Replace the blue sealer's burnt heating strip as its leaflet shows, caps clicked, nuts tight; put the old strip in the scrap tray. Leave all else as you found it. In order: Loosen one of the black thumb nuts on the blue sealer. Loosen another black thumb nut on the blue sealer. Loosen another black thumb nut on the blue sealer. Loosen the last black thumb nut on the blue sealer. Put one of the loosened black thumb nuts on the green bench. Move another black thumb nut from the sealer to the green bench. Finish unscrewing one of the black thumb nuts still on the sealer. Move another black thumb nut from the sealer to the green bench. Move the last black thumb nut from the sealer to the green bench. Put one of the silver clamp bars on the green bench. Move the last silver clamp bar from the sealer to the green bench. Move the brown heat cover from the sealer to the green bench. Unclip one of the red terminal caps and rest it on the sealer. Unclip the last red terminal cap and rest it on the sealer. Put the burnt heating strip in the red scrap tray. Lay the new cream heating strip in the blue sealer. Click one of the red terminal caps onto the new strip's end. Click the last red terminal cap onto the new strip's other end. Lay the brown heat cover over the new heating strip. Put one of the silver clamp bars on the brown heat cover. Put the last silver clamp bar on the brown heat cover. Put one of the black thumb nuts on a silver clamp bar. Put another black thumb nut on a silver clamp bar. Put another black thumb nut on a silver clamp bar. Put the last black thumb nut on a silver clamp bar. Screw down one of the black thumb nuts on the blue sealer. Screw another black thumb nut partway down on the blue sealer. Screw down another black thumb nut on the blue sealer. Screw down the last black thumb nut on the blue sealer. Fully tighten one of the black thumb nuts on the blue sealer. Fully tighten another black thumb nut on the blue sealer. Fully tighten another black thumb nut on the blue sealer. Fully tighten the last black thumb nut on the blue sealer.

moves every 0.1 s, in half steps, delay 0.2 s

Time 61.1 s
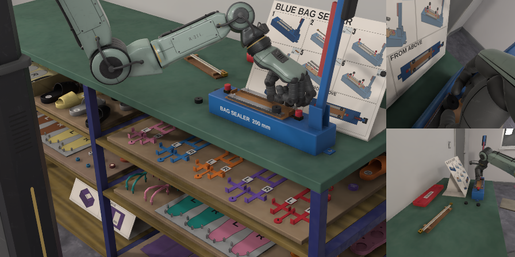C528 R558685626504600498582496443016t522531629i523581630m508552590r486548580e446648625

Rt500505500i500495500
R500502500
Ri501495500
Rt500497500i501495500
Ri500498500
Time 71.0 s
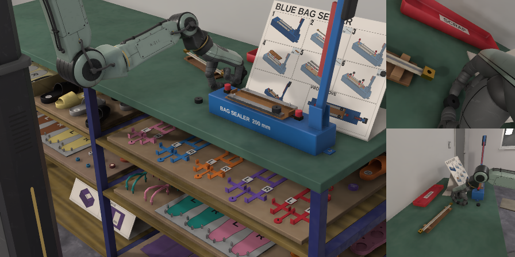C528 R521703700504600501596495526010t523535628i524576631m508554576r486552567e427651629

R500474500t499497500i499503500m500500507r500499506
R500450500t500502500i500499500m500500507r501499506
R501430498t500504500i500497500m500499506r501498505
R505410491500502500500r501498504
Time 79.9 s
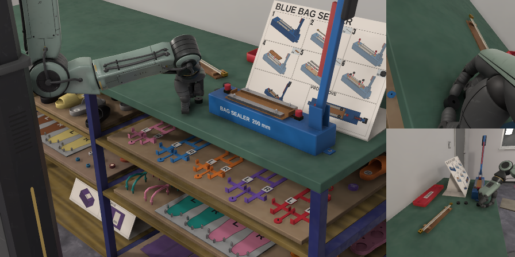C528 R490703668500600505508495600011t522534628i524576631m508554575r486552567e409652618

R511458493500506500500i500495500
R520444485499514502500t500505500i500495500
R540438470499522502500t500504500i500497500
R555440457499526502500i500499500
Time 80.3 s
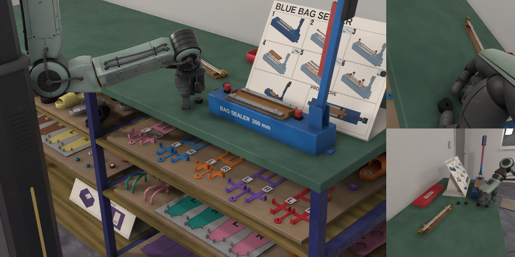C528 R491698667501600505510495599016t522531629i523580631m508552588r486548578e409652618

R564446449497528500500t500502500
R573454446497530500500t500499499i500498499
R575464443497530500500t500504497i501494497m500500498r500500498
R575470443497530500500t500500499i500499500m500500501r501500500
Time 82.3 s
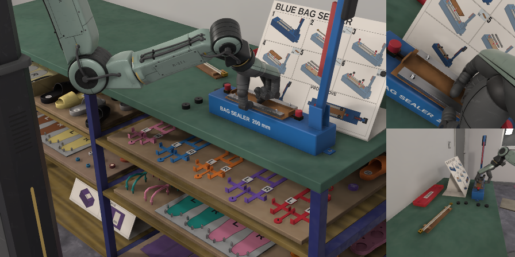C528 R537687631500600500573500569009t522536628i524576631m508552589r486549579e436650617

Rt500497500i500496500
Rt500499499i500498499
Rt501504498i501496498m500500497r500500497
Rt501508497i501494497m500500496r500500496
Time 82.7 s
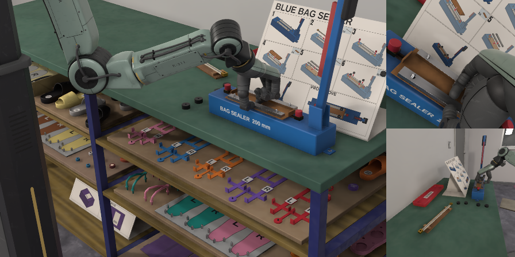C528 R537687631500600500573500569003t522539629i524571630m508552589r486549579e436650617

hold
Rt500507497i501492497m500500496r500500497
R500498500m500500496r500500497
R500496500t501508497m500500496r500500497
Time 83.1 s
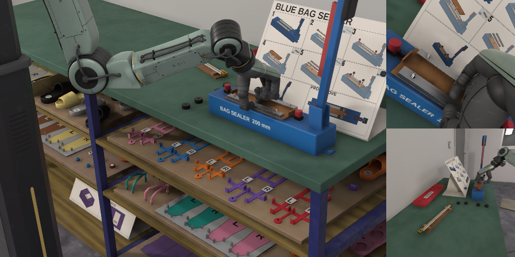C528 R537688631500600500573500569002t523540628i524570629m508552586r487549576e436650617

R500490500m500500496r500501497
R500482500m500500496r500501497
R500474500
R497470503i502492496m500501497r500501497
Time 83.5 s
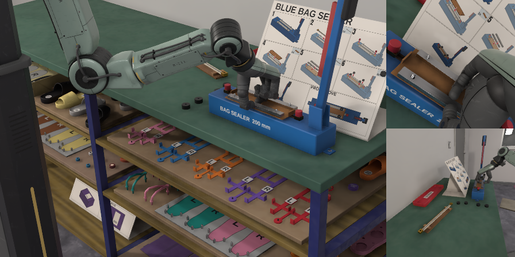C528 R537687631500600500573500569002t522540628i524570630m508552581r487549572e436650617

R489460514
R480452530501500498500
R464458553m500501499r500501498
R452472572
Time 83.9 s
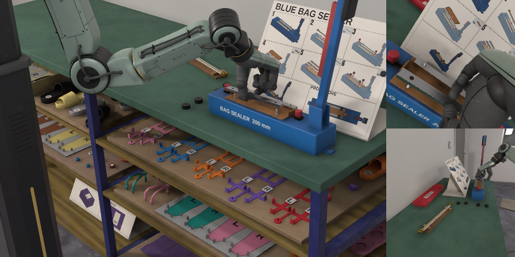C528 R536681632500600500573500568002t522540628i525570630m508553577r486550569e437650617

R446486579503500500500
R444498581
R444504581501500498500
R446508582
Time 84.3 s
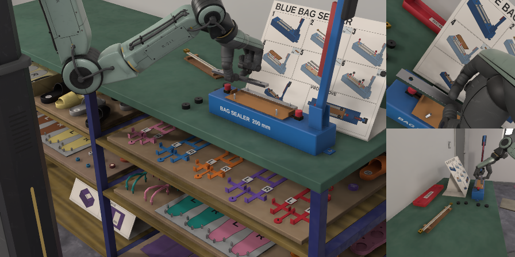C528 R526673647501600501573499568003t522540628i525570630m508554576r486551567e429651620

R447514581503500500500
R447518581504500498500
R447524578
R448528576503498500500
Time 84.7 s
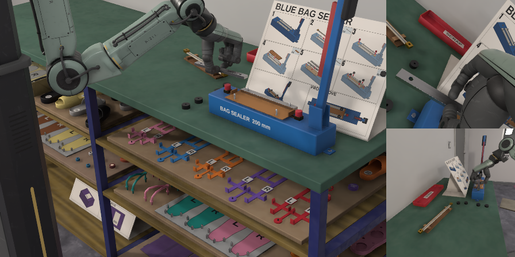C528 R514675665502600501573498568003t522540628i525570630m508554576r486551567e418652620

R449536575
R452544572504500498500
R459556560
R469568544
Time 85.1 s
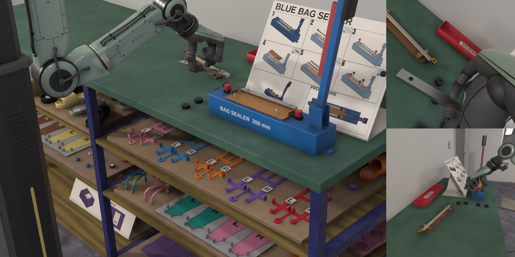C528 R503681683503600502573497569003t522540628i525569630m508554576r486551567e412652617

R484572523
R496566507
R501548498
R501530498
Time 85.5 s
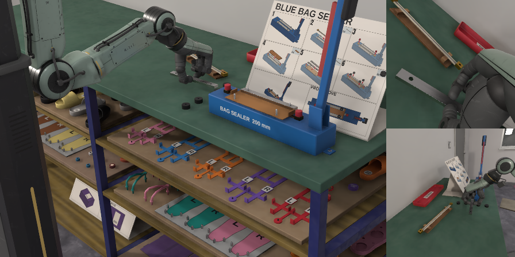C528 R496693693504600503573496568003t522540628i525570630m508554576r486551567e409652614

R501516498
hold
R500502500
hold
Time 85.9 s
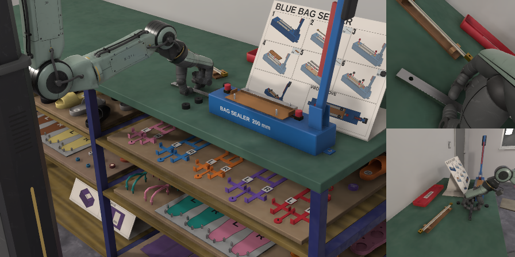C528 R496703693503600503573495568003t522540628i525569630m508554576r486551567e409652613

hold
R500502500t501505498i501494497
Rt500502499i500498499
Rt500499500i500501500
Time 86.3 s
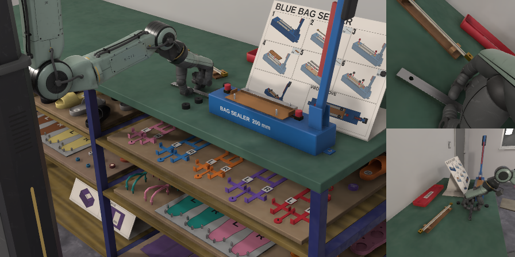C528 R496703693504600503573495568003t522540628i525570630m508554576r486551567e409652613

hold
R500502500t500499500i500501500
Rt500499500i500501500
Rt500496500i499503500
R500498500t500493502i499508500m500499504r500499504
R500488500t500493501i498509500m500498508r500498506
R501476498i499504500m500498509r500499506
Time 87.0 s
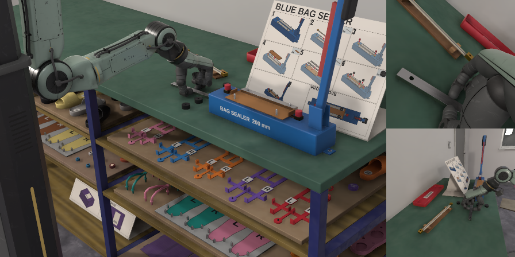C528 R496703693504600503573495568006t522538628i525572630m508554576r486551567e409652613

R509458489t500501500m500500507r500499507
R521444478t500503500i500498500m499500505r500499506
R539440462t500504500m499500504r500499505
R554444446t500502500
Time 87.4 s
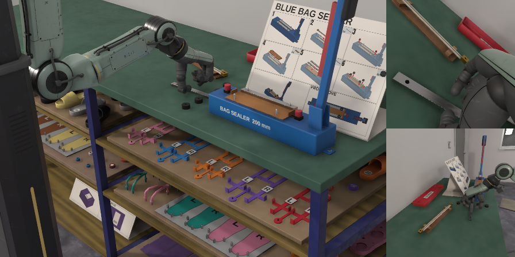C528 R497698692504600503573495568015t522532629i523579630m508552585r486549574e409652613

R562452437499500502500
R564458434r500500501
R567464433
R567470431
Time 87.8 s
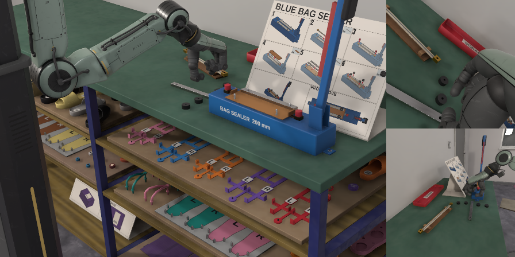C528 R508686681503600504573495568011t522535629i523578630m507552589r487548579e413652618

R568476429497500500500
R571480429
R571486429
R569490428497502500500
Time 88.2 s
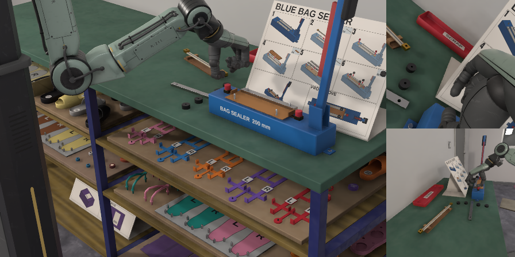C528 R522679665503600503573496569011t522535629i523578630m507552589r487548580e423652621

R569500428
R567512431
R553530445499500502500
R535544464
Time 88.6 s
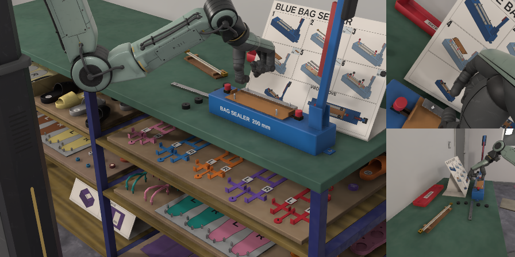C528 R538677649502600503573496568011t522535629i523578630m507552589r487548580e437650620

R515540484
R503528497
R499516502
hold
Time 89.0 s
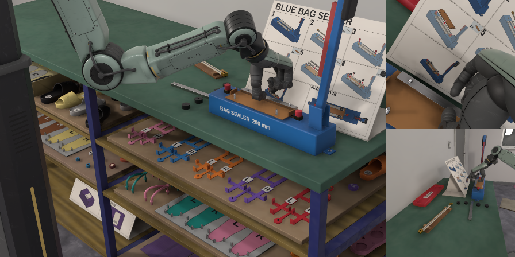C528 R546685640501600503573497569011t522535629i523578630m507552589r487548580e444649618

R500502500
hold
hold
hold
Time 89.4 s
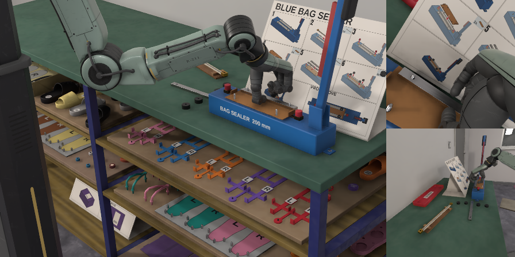C528 R546687640502600502573497568011t522535629i523578630m507552589r487548580e443649618

R502502501t500503500i500497500
R502504501t500505500i500495500
hold
R500502500i500495500
Rt500497500i500495500
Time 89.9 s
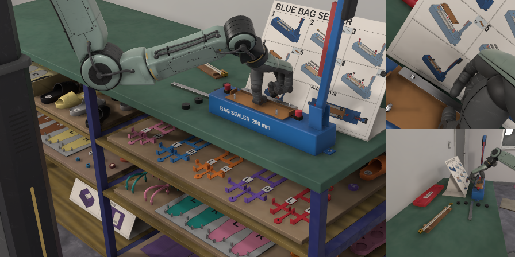C528 R546687640502600502573497568007t522537629i524575630m507552589r487548580e443649618

Rt500496500i500495500
Rt500498499i500499499
Rt501504498i501498498m500500499r500500498
Rt501508497i501494496m501500496r500500496
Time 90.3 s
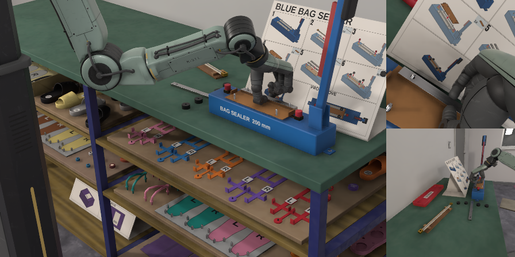C528 R546687640502600502573497568005t522537628i524570631m507552589r487548580e443649618

Rt501508497i501493496
R500496500t500507498i501492497m500500496r500500496
R500494500t501507498m500500496r500500497
R500488500t501508498m500500496r500500497
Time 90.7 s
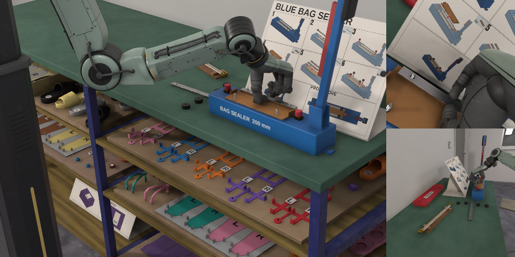C528 R546688640502600502573497568002t522539627i524570630m508552586r487549576e443649619

R500482500t501509497i502491496m500500496r500501497
R502476501m500500496r500501497
R499472504
R482472522m500501497r500501497
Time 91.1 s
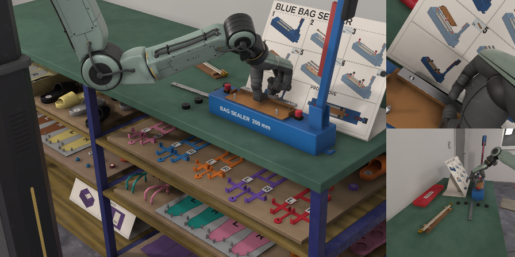C528 R546685640502600502573497568002t522539628i524569631m508552581r487549572e443649618

R465476543
R448486564
R438498576m500501499r500502498
R437506580501500498500
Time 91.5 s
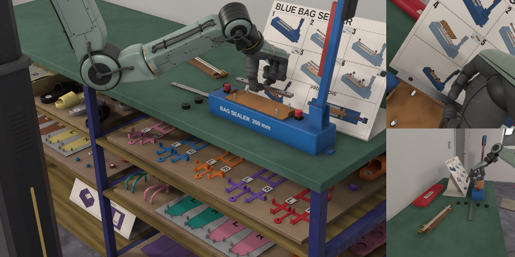C528 R543679645502600502573497568002t522539628i525569631m508553577r486550569e441649620

R437508580
R437510580
R436514579
R436516579
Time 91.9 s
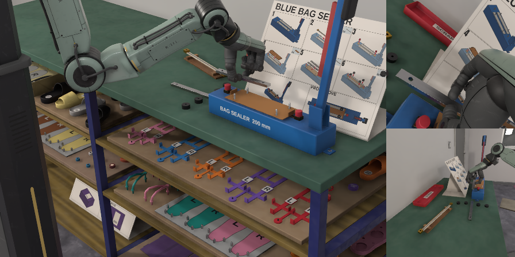C528 R529680663503600502573497568003t522539628i525569631m508554576r486552567e429651622

R438516579
R438518579
R438520579
R437522578503498500500
